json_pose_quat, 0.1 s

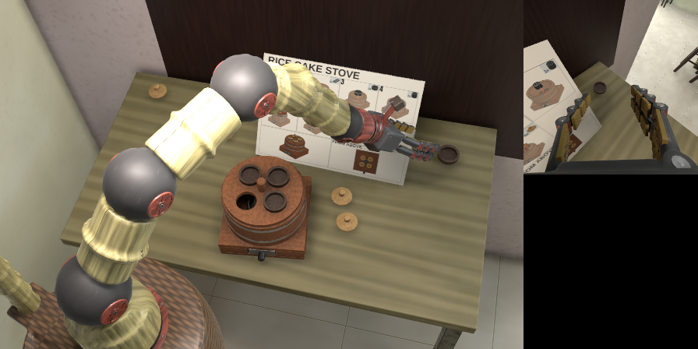R 799 -282 1001, 60 -44 -67, -48 -87 14, 78. Base. Camera -142 -547 2368, 41 34 -85, 53 -84 -8
{"arm": {"position": [0.799, -0.282, 1.001], "rotation": [0.163, 0.891, -0.202, 0.372], "gripper": 0.078}, "base": [0.000, 0.000, 0.000]}

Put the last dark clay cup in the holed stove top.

{"arm": {"position": [0.813, -0.300, 0.991], "rotation": [0.151, 0.905, -0.175, 0.357]}}
